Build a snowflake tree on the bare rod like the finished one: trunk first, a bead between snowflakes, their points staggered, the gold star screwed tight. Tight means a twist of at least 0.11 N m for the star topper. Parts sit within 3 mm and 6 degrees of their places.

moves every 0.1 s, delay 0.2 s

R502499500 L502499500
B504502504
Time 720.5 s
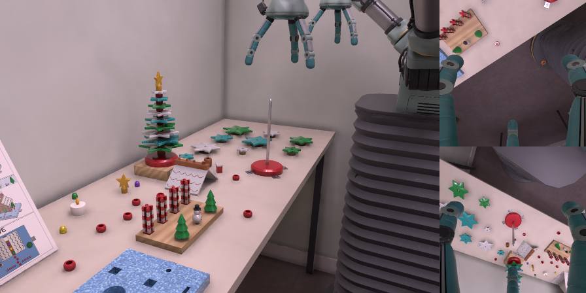C518 R590510541500600500454500411142t500418647i571541647m429541647e621465603 L542520465500600500546500589142t500582647i571459647m429459647e588464411

B514508515
B526515529
B536521541
L493502499 B541524546
B541524545
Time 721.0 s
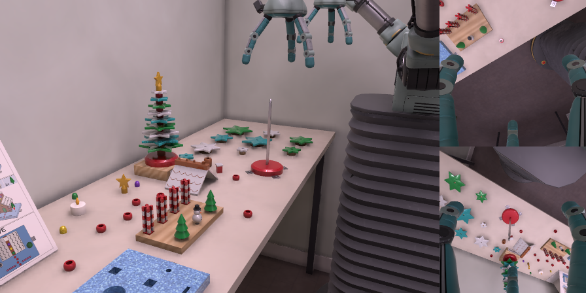C518 R579510535500600500461500408142t500418647i571541647m429541647e603465599 L536519456500600500539500592142t500582647i571459647m429459647e584464405

B535521539
B524515528
B511507513
hold
hold
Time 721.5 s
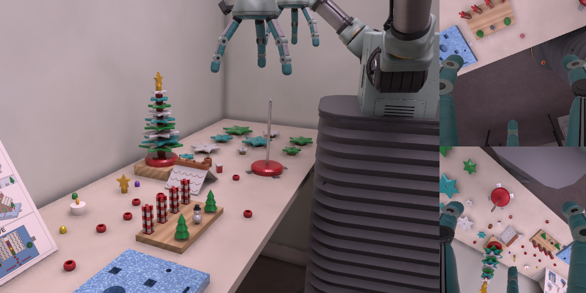C518 R556510522501600501472501404142t500418647i571541647m429541647e575464590 L523521438501600501528499596142t500582647i571459647m429459647e580464394

hold
hold
R494501498
hold
hold
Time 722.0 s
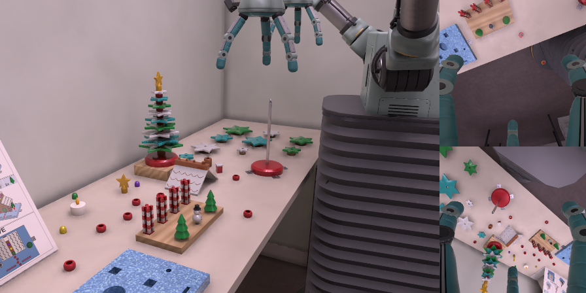C518 R557510523501600500472500404142t500418647i571541647m429541647e575465589 L524520440500600500528499596142t500582647i571459647m429459647e579464395

hold
hold
hold
hold
hold
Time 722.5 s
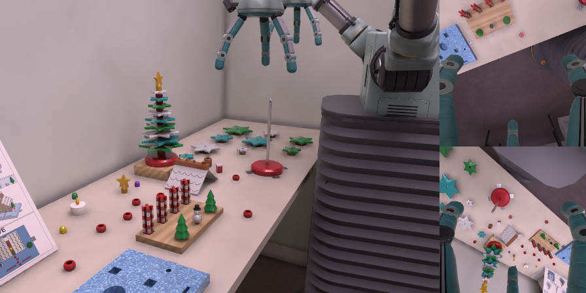C518 R558510523500600500472500404142t500418647i571541647m429541647e575465590 L525520440500600500528500596142t500582647i571459647m429459647e580464395

L502498499
L503497497
L504497494501500501500
L504497491
L504498487501500501500
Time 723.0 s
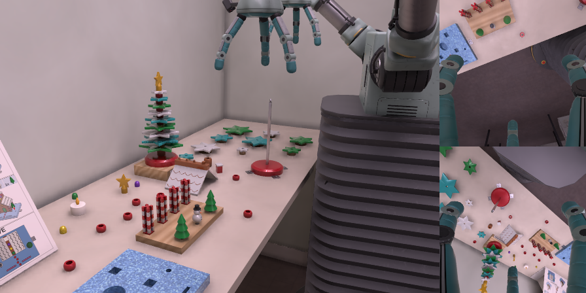C518 R557510523500600500472500404142t500418647i571541647m429541647e575465590 L525519438500600501528499596142t500582647i571459647m429459647e580464394

L505497484501501502500
L506498482502501502500e508514485
L507498481502501502500e509516483
L507499479502501501500e509518483
R502499501 L508500478503502502500e510519483
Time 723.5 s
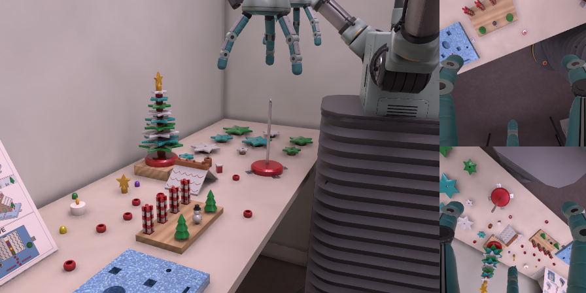C518 R557510523500600500472500404142t500418647i571541647m429541647e575465590 L527519431497600504529497596142t500582647i571459647m429459647e585470388

L509503478504503501500e511523481
L509504478504504502500e510526481
L508507478504504502500e508530481
L508509480504505502500e506532482
L507511483505506501500e504534483
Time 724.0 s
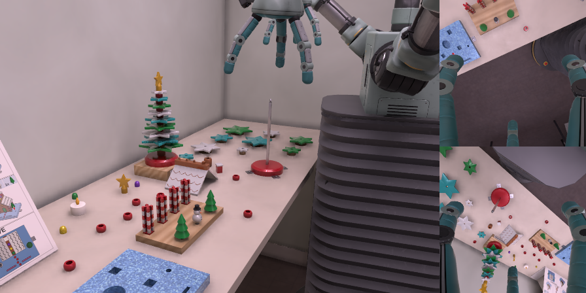C518 R557510523500600500472500404142t500418647i571541647m429541647e575465590 L530521420495599511534492594142t500582647i571459647m429459647e591482378

L506512487505508501500e501535485
L504513490505509501500e496538487
L502514494505510502500e491539490
L500514498505511502500e488540492
L498514504505513502500e484539495
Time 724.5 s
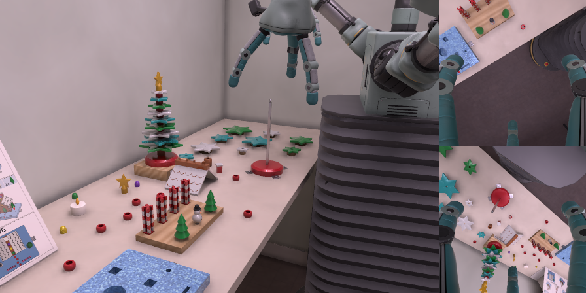C518 R557510523500600500472500404142t500418647i571541647m429541647e575465590 L532527414494598521546484588142t500582647i571459647m429459647e591499371

L495513509505514503500e478537499
L493511514505516504500e474535502
L491508518504517504500e469532506
L490504523503518504500e465529512
Re499500499 L487501528502519505500e460524515
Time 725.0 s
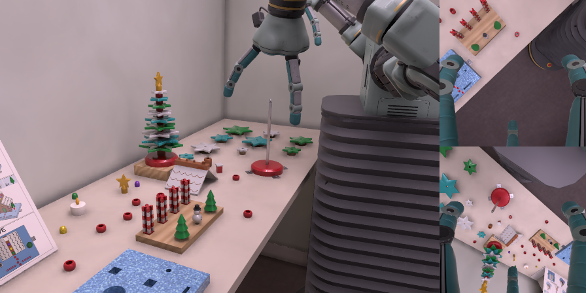C518 R557510523500600500472500404142t500418647i571541647m429541647e575465590 L529533418495595530566481572142t500582647i571459647m429459647e582516371

L485497533502519506500e456519519
Re500500499 L481493539502519505500e453512525
L476490547503519504500
L471488555503518502500
L468489561503515499500
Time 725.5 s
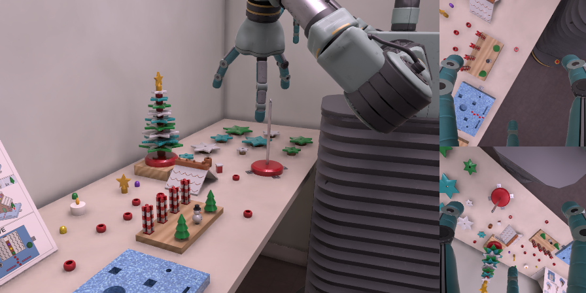C518 R557510523500600500472500404142t500418647i571541647m429541647e575464590 L520532434498594535586484548142t500582647i571459647m429459647e560524380

L467491564502512496500
L469493565501509495500
L472494566499507495500e458482555
L475495566497505495500
L479496565496503496500
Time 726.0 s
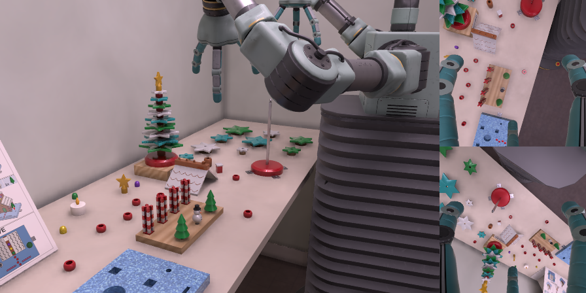C518 R557510523501600500472500404142t500418647i571541647m429541647e576464590 L504529464511593536593478530142t500582647i571459647m429459647e535519404

L483496563495502497500
L486496561493501498500e480476558
L489495557492501500500e485473557
L492495554492500501500e490474555
L495494550492500503500e494476553
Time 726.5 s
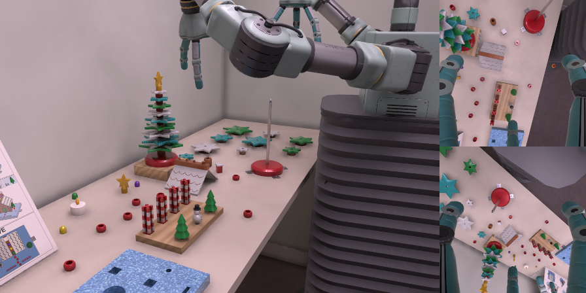C518 R557510523500600500472500404142t500418647i571541647m429541647e576464590 L495528493518595526593475528142t500582647i571459647m429459647e523508431

L496494545492499504500e498477549
L497493541492498505500e501478547
L498493537492498505500e503480546
L499493533493498505500e505481542
L500493529493498506500e507483538
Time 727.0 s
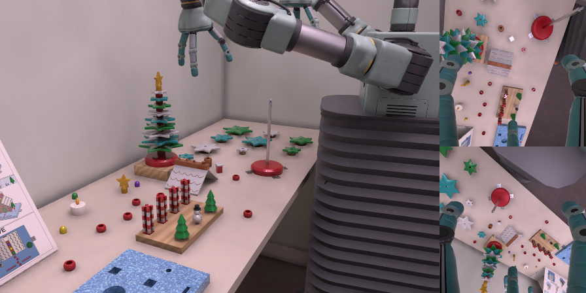C518 R557510523500600500472500404142t500418647i571541647m429541647e576464589 L491526513513598513593483533142t500582647i571459647m429459647e522496453

L500493525494498506500e508484533
L501493521495498506500
L501493518496498505500
L501494514496498504500
L501495512497499504500
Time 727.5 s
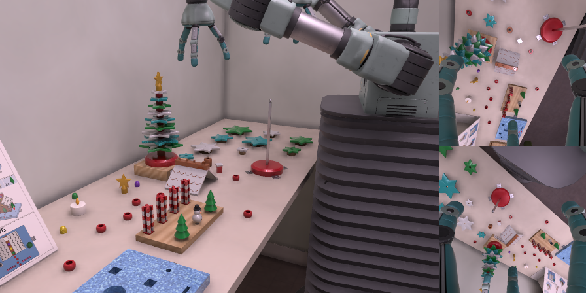C518 R557510523500600500472500404142t500418647i571541647m429541647e576464589 L490523524504600504593495537142t500582647i571459647m429459647e525489468

L501496508498499503500
L502497505
L502498502499500501500
hold
hold
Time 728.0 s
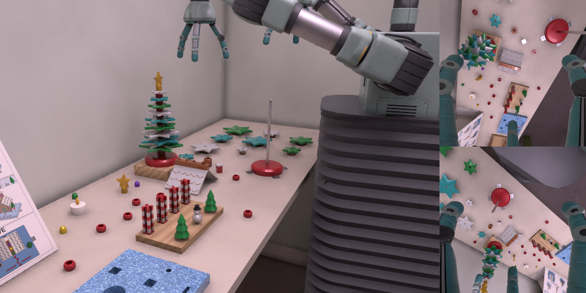C518 R557510523500600500472500404142t500418647i571541647m429541647e576464589 L490522528501600500592499538142t500582647i571459647m429459647e527487473

hold
hold
hold
L503498499
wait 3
L503508502500500501500t500496500i496502500m504502500e498504500
L503519505500501502500t500488500i489506500m511506500e495510498
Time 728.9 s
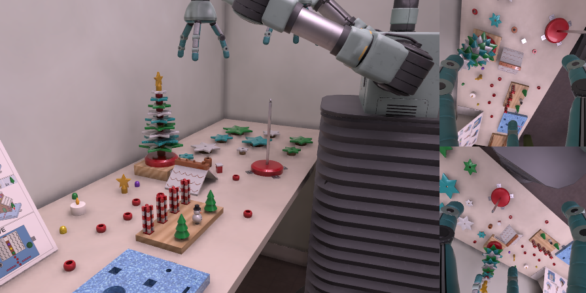C518 R557510523500600500472500404142t500418647i571541647m429541647e576464589 L490521528500600500592500538142t500582647i571459647m429459647e527487473

L505535509501504503500t500488500i490506500m510506500
L506547512501507506500t500490500i491506500m509506500
L507561516501511509500t500494500i491506500m509506500
L508569518501514513500t500495500i490506500m510505500
L509574520500517516500t500495500i490505500m510505500e488555498
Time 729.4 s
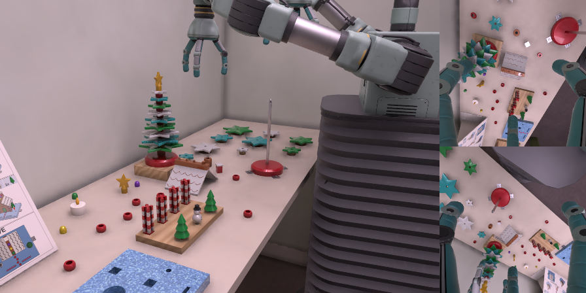C518 R557510523500600500472500404142t500418647i571541647m429541647e575464589 L491539533493600500595507531117t500567647i557467647m443467647e522498469

L510573521499519518500t500494500i490505500m510505500e492553501
L511571523498519517500t500493500i490505500m510506500e496550508
L511566523498517516500t500492500i490506500m510506500e499538512
L509554520498513512500t500491500i490506500m510506500e501525515
L507542516498510509500t500491500i490506500m510506500e502513514
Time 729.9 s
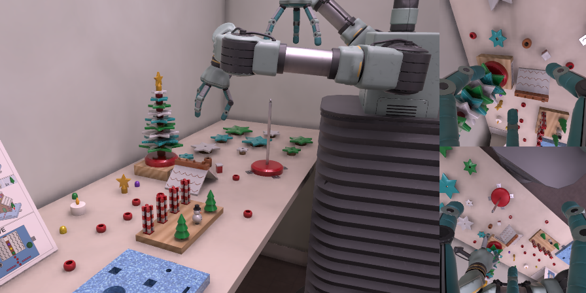C518 R557510523500600500472500404142t500418647i571541647m429541647e576464589 L494573543468595504595532502087t500557647i542475647m458476647e519520471

L505541510498508507500t500491500i489506500m511506500e502514510
L503544505499507506500t500490500i489506500m511506500e502517509
L502538501499504505500t500488500i495503500m505503500e502517506
L501526499500502503500t500488500i496503500m504503500e501512502
L501514499t500487500e501511502
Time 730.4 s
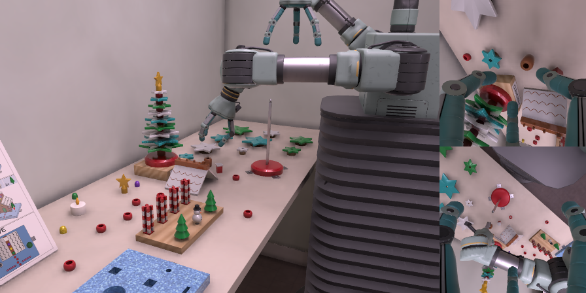C518 R557510523500600500472500404142t500418647i571541647m429541647e575464589 L496594548457590506589543489055t500542647i528484647m472484647e519527475

Lt500492498i487507496m513507496e500506499
Lt500497500i499500500m501500500
Lt500499500i501499500m499499500
hold
Lt500499500
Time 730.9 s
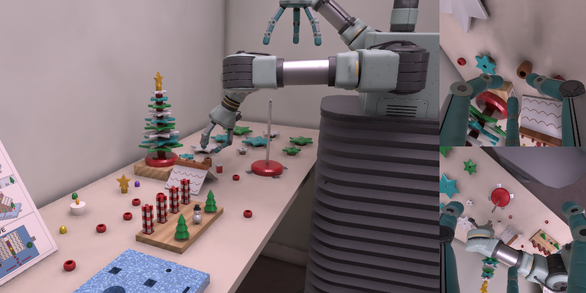C518 R557510523500600500472500404142t500418647i571541647m429541647e576464589 L496598548456590506589544489040t500531647i523486646m477486646e519529476

hold
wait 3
L501502499
L501507498
L501515497
L502520497499501499500e501506502
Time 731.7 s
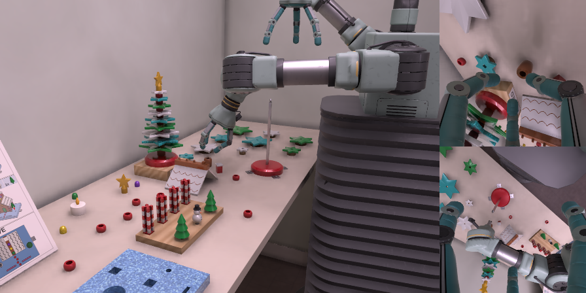C518 R557510523500600500472500404142t500418647i571541647m429541647e576464589 L496599547456590506589544489043t500530647i525485646m475485646e520530476

L502522498
L501518500500500500500
L502514500
L501509500
L501504500
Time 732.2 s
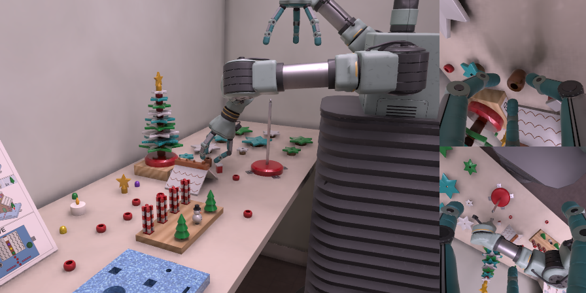C518 R557510523500600500472500404142t500418647i571541647m429541647e576464589 L496608547457590505589544488043t500530647i525485646m475485646e520533477

hold
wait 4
R502498499
hold
hold
hold
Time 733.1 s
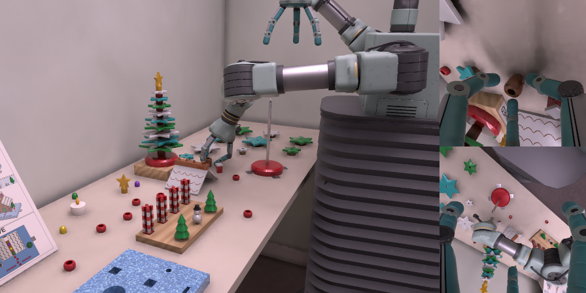C518 R558510523500600500472500404142t500418647i571541647m429541647e576464589 L496610547457590506589544488043t500530647i525485646m475485646e520534477

R502499500 Lt500496500i497502500m503502500
Lt500495500i496502500m504502500
Lt500495500i496502500m504502500
Lt500495500i496502500m504502500
Lt500495500i496503500m504503500
Lt500495500i496503500m504503500
Lt500495500i496503500m504503500
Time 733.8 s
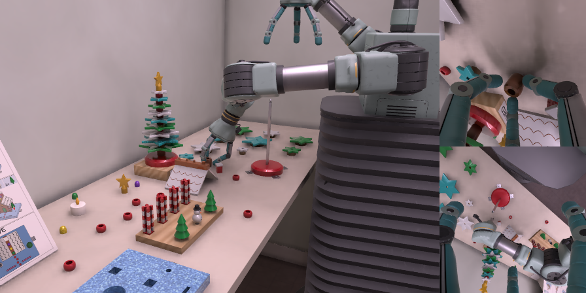C518 R558510523500600500472500404142t500418647i571541647m429541647e576464589 L496610547457590506589544488031t500523647i521488646m479488646e520534477

Lt500500499i498501500m499500500
Lt500497498i496502498m504503498
Lt500493497i492505496m509505496
Lt500491496i489506494m512507494
Li490506495
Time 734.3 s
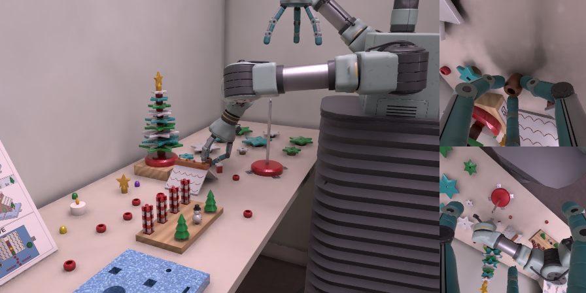C518 R558510523500600500472500404142t500418647i571541647m429541647e576464589 L496610547457590506589544488026t500521646i518490646m481489647e520534477

Lt500492497
hold
hold
R500504507t500508500i493496500m507496500
R499510516t500512500i490494500m510494500
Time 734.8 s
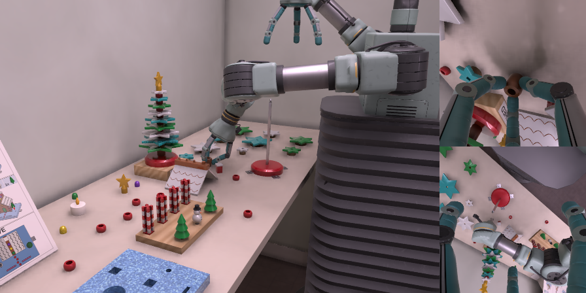C518 R558510523500600500472500404142t500418647i571541647m429541647e576464589 L496610547457590506589544488023t500519646i517491646m482490646e520534477

R497519530500502500500t500511500i490495500m510495500
R496526541500505500500t500508499i491495499m509495499 L501498500
R495534552500508500500t500506500i491495500m509495500 L501489500
R494538559500511501500t500505500i491495500m509495500 L501477500501498500500
R494541563500513501500t500506500i496498500m504498500 L502462499505489497500
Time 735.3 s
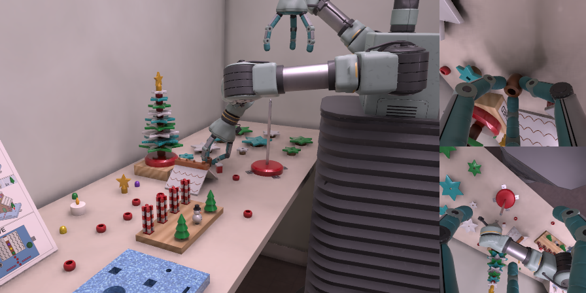C518 R556518535500600500468500405118t500432647i557533647m443533647e577472603 L496610547457590506589544488023t500519646i517491646m482490646e520534477

R494541565500515501500t500507500i497498500m503498500 L505454498511477494500
R494541565500516500500t500498500i497498500m503498500 L508449498517464490500
R493540565501518500500t500502501i490494500m510494500 L510450497520455488500
R492539564501519501500t500503500i499499500m501499500 L511452497520449486500
R492539564501521501500i497498500m503498500 L512457496519447485500
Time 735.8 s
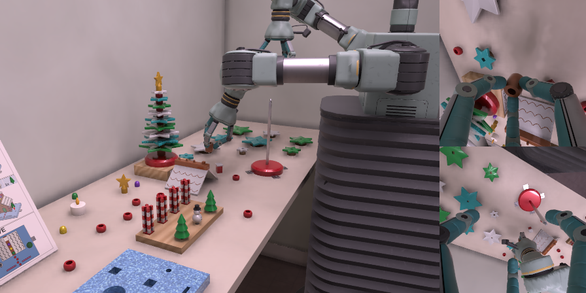C518 R552538566500600499447499415102t500438647i550529647m450529647e588488628 L498591547463592507590535525023t500519646i517491646m482490646e519525472

R493539565500522501500i504502500m496502500 L513462496517447485500e499502498
R493539566500522501500 L514465496515446485500e499504499
R492538566500522501500 L515468496513446485500e500504502
R492538566500522501500 L515469496512445485500e500501502
R492538565501521501500 L515472495510445485500e500502503
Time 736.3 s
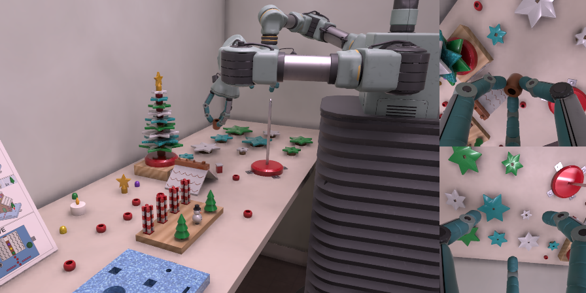C518 R547557597498600499422498438098t500442647i549528647m451528647e603503643 L504573546479597509540501592023t500519646i517491646m482490646e518524470

R493538565501519501500 L516473495508445485500e500499503
R493538564500518501500 L517473495506445484500e500496503
R493539564500516501500 L519473495505445484500e500493502
R492541564500515501500 L521474495503445484500e501493502
R492543561501513501500 L523476494501445483500e500492500
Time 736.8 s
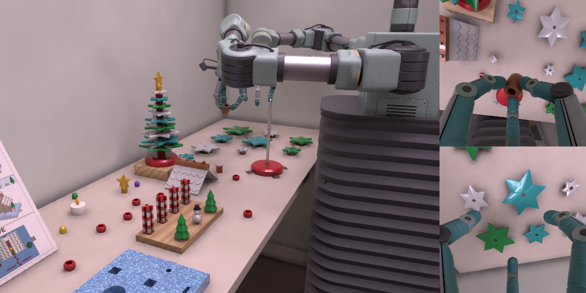C518 R542576628498600499406497466098t500442647i549528647m451528647e612513649 L512560544494599511452487587023t500519646i517491646m482490646e518522470

R493544553501511501500 L526476494499445483500i490504496m510505496e501494502
R494539543501508501500 L529473493497444483500e500493502
R497535527 L537480492495445482500e501504504
R497522513500502501500 L541480491494446482500
R499513502 L544490490493450483500e500514506
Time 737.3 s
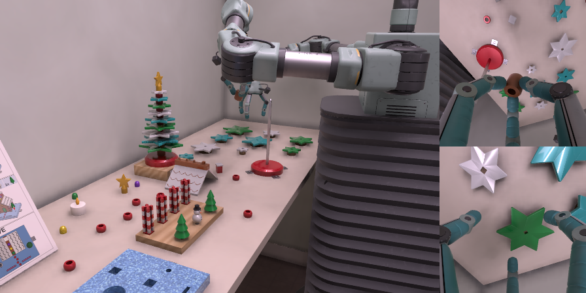C518 R539597654498600499401497484098t500442647i549528647m451528647e610523648 L524549542510599513401508515023t500519646i517490646m482490646e519520470

R500502499 L542493490492456486500e500509502
L536498492494471490500e500504501
L527503494497486495500
L515502496
L506500498500499499500
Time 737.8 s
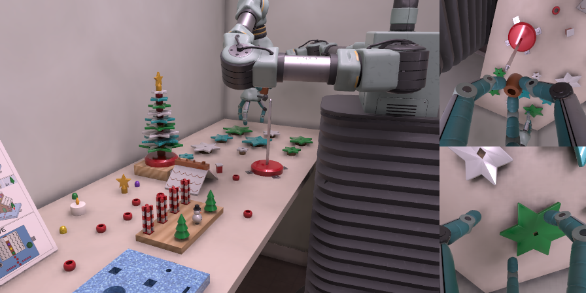C518 R538601656497600499401497485098t500442647i549528647m451528647e609526648 L543545539522596515418527450023t500519646i517490646m482490646e519525471

hold
hold
hold
hold
hold
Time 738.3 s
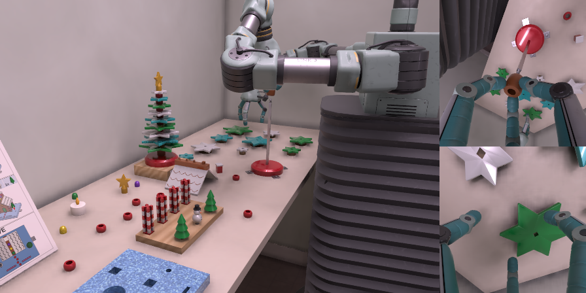C518 R538601656497600499401496485098t500442647i549528647m451528647e609526648 L545546539523596515419528448023t500519646i517490646m482490646e519525472

R500497498 L501499498
Li491505496m511505495
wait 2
R500501499 L500501497502500497500
R500505499501500500500 L499504495504500495500
R499512498501499500500 L499507495503500495500
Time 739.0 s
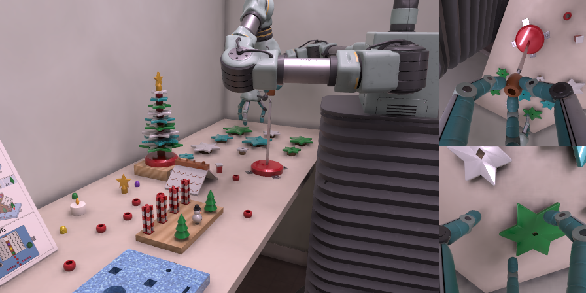C518 R538601656497600499401496485098t500442647i549528647m451528647e609526648 L545546539523596515419528448023t500519646i517490646m482490646e519526471

R499516498 L500509497
R500518498 L501511499
R501516499 L502513500
R501512499 L502514499
R501507498 L501513498
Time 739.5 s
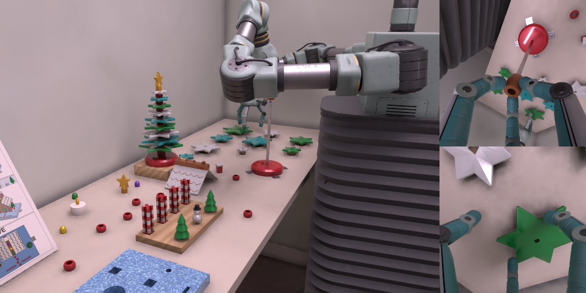C518 R537608656497600500401497484098t500442647i549528647m451528647e607530647 L545550538528594518421534449023t500519646i517490646m482490646e519533469

L500509498
R501500498
hold
hold
hold
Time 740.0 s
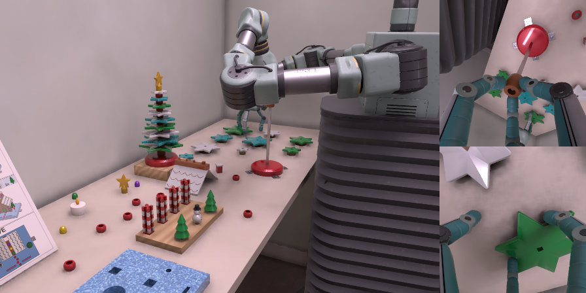C518 R537611656497600500401497484099t500442647i549528647m450528647e607531647 L545555538528594518421534449023t500519646i517490646m482490646e519535468

Rt500505500i497498500m503498500 L500505498503500497500
Rt500506500i496498500m504498500 L499514498505500493500
L498528497507500489500
Ri496498500m504498500 L498538497507500488500
Ri496498500m504498500 L499544497505500491500
Rt500501500i496498500m504498500 L500546498
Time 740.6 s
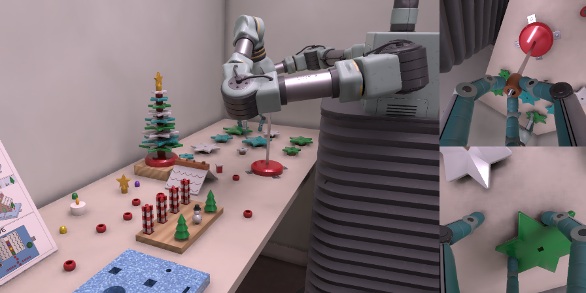C518 R537611656497600500401497484090t500448647i546526647m454526647e607531647 L545562538537590524424544452023t500519646i517490646m482490646e521548463

Rt500504500i496498500m504498500 L501546499
Rt500504500i496498500m504498500 L501546499e512530493
Rt500505500i500500499m500500499 L501545499e513529494
Rt500505500m500501500 L501545499
Rt500505500i500501500 L501544499
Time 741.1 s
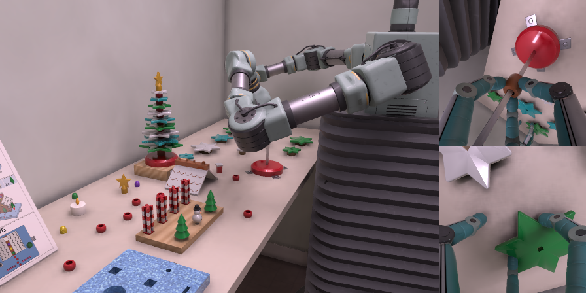C518 R537611656497600500401497484082t500452647i543524647m457524647e607531647 L544584538542587527427550453023t500518646i517490646m482489646e527564458

Rt500505500 L500541499
Rt500505500 L500532499
Rt500505500 L501521499
Rt500505500 L501510499
Rt500506500 Li490505495m511507495
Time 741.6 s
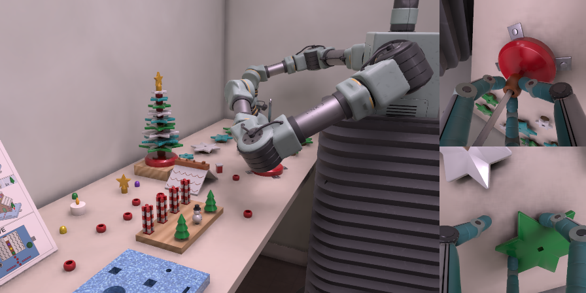C518 R537611656497600500401497484078t500459647i543525647m456525647e607531647 L544602538542587527427550453023t500518646i517490646m482489646e532572456

Rt500506500
Rt500506500
Rt500506500 L501498499501500500500
Rt500506500
Rt500506500
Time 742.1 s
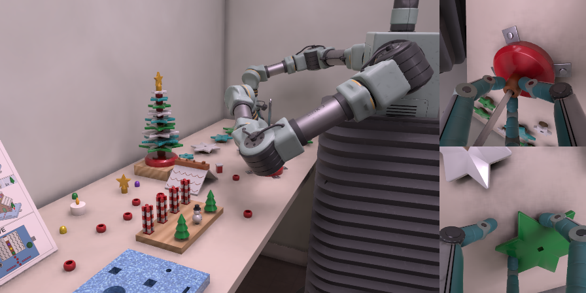C518 R537611656497600500401497484073t500468647i543525647m456525647e607531647 L544604538542587527427550453023t500518646i517489646m482489646e532573455

Rt500506500
Rt500506500
Rt500506500
Rt500506500
Rt500506500 Lt499494498m513506494
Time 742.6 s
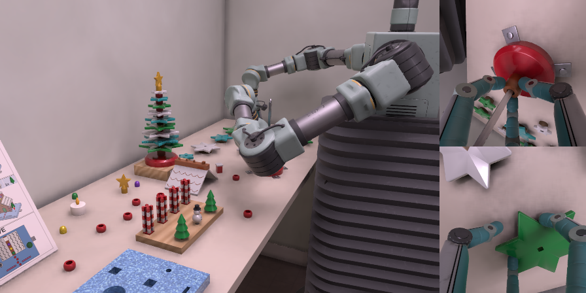C518 R537611656497600500401497484066t500477647i543525647m456525647e607531647 L544604538542587527427550453023t500518646i517489646m482489646e532573455

Rt500506500
Rt500506500
Rt500506500
Rt500506500
Rt500506500
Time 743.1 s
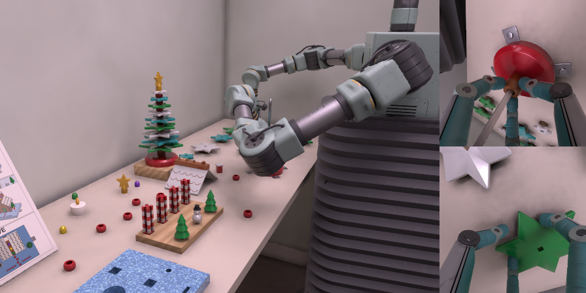C518 R537611656497600500401497484060t500487647i543525647m456525647e607531647 L544604538542587527427550453023t500518646i517489646m482489646e532573455

Rt500506500
Rt500502499i497498500m503498500
Rt500504497i492495499m508495499
Rt500507495i486492498m514492498
Rt500509494i484491497m516491497
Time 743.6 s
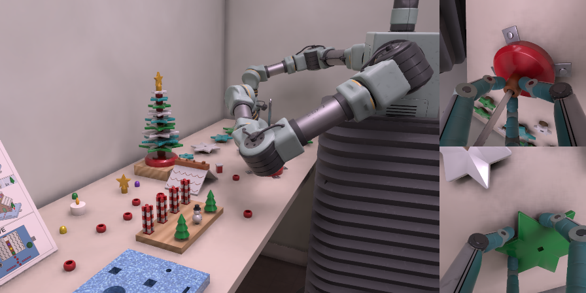C518 R537611656497600500401497484054t500494647i543525647m457525647e607531647 L544604538542587527427550453023t500518646i517489646m482489646e532573455

Rt500506496i484493497m516493497
R501496499 L500499499t499496498i492504496m510505495
R501488499 L500498499t500499500i497501499m503502499
R501477497t500504498 L499496499t500501500i501500500m499500500
R501463489500498500500 L498494498t500502500i502499500m498499500
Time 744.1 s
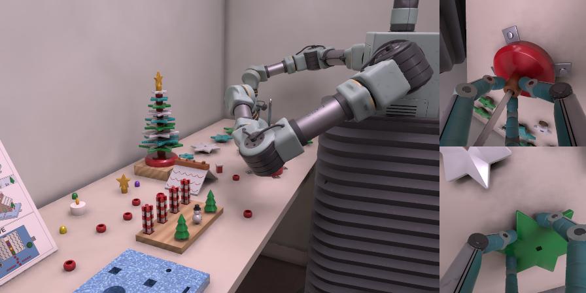C518 R537611656497600500401497484047t500499643i541521646m458521646e607530647 L544604538542587527427550453024t500518646i517489646m482489646e532573455

R501452480500495500500t500503498m516495497 L497491497t500503500i502498500m497498500
R502447471500491500500 L494486494500500500500t500504500i502498500m497498500
R503448466500487500500i484495497 L492481492t500504500i502499500m498499500
R503450462499484499500 L488475490t500503500
R502451461499483499500 L485472487i502500500
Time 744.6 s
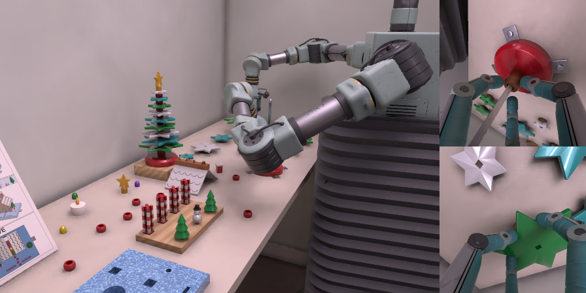C518 R538592649496600499403496477047t500499643i541521646m459521646e610521649 L542600537542587527427550453032t500523646i520487647m478487647e530570454

R502452459499482499500 L481474475499500502500t500502501
R502453458499480500500t500502499 L480479461498500504500
R503454457498478500500e491474493 L480486444496500507500t500501500m499500500e496479456
R503455456498476500500 L482491433494500510500e501479447
R503457455498475500500m516496497 L485496426492500512500e506478442
